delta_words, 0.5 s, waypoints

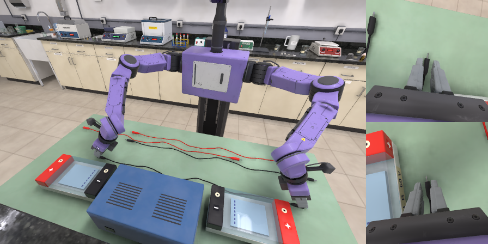R -363 540 504, -54 83 15, 26 0 96, 19. L 406 542 291, 47 87 -13, -28 0 -96, 19. Base. Camera 583, 0 59 80, 100 -1 0

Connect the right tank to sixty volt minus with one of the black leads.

R down 26 near 1 tipaway 0 L left 1 down 25 tipaway 0 B500500500
